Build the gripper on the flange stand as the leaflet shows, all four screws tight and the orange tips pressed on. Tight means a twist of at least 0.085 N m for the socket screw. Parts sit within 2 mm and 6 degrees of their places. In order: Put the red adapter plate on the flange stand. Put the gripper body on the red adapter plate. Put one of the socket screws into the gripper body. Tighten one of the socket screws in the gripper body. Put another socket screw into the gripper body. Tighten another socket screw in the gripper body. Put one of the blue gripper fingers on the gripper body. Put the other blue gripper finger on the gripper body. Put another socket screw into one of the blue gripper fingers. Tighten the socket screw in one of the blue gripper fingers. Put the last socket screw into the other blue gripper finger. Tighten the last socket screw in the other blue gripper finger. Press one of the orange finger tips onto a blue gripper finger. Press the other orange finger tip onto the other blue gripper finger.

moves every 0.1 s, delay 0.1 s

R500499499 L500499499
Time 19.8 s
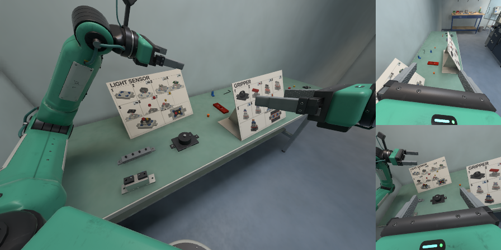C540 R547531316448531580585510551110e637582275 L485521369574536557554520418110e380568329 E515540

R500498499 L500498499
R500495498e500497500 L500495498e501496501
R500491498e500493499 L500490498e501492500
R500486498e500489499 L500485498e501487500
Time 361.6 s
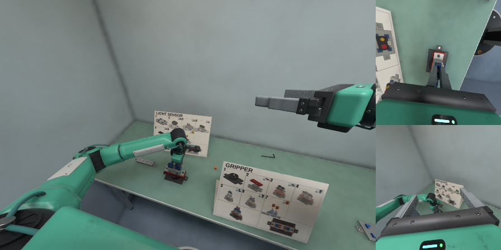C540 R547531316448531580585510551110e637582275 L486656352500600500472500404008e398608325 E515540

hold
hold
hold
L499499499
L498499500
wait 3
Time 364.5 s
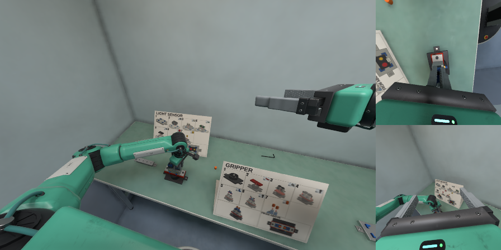C539 R547531316448531580585510551110e637582275 L486661352500600501437501422008e397607325 E515540

hold
hold
L501500499500500500500
L501500499500496500514
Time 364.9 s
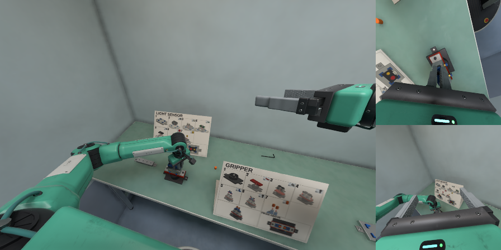C540 R547531316448531580585510551110e637582275 L486661351500600501421501439008e397605326 E515540

L502500500500477500505
L502500501501455499500
L501500502501444499500
L500499502501442499500e507519491
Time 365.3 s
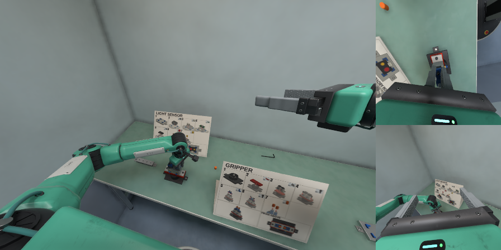C540 R547531316448531580585510551110e637582275 L487661351500600501444501417013e397607325 E515540

L500499503500443500500
L500500502500446500500
L500499501501466500500
L499499499501487500500
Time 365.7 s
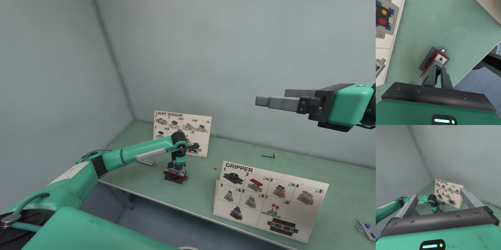C540 R547530316448531580585510551110e637581275 L487661353500600501523501403013e400614321 E515540

hold
L499499499500500500500
L500499499500504500487
L500499498500524500500
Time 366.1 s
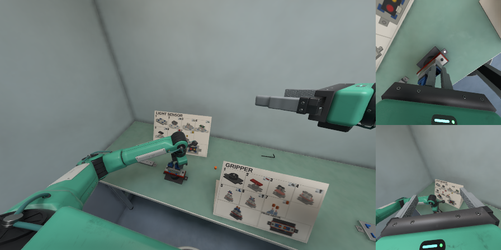C540 R547530316448531580585510551110e637581275 L487661353500600502534502406013e400615321 E515540

L500499496500545500500
L500499495500555500500
L499499495500557501500
L499499496499558501500
